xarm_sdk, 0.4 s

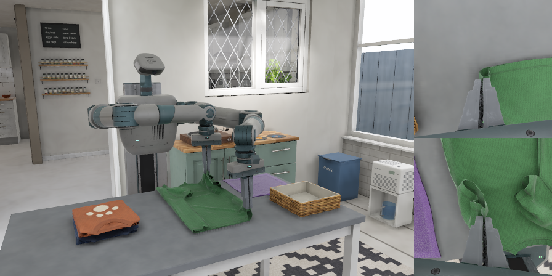R 453 200 100, 1 0 -100, -21 -98 0, 3. L 770 254 53, -1 6 -100, 13 -99 -6, 3. Base. Camera 1800 -228 517, -94 30 -19, 31 95 -1
right.set_servo_cartesian([452.7, 200.0, 99.9, -179.8, -0.4, -12.1])
right.set_gripper_position(18)
left.set_servo_cartesian([769.6, 253.6, 52.5, -176.4, -0.1, 7.4])
left.set_gripper_position(17)
base.move(0.0, 0.0, 0.0)

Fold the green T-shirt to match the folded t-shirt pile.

right.set_servo_cartesian([449.1, 165.1, 122.3, -180.0, -0.4, -21.4])
right.set_gripper_position(13)
left.set_servo_cartesian([774.1, 222.5, 63.7, -170.4, 0.0, 7.4])
left.set_gripper_position(18)
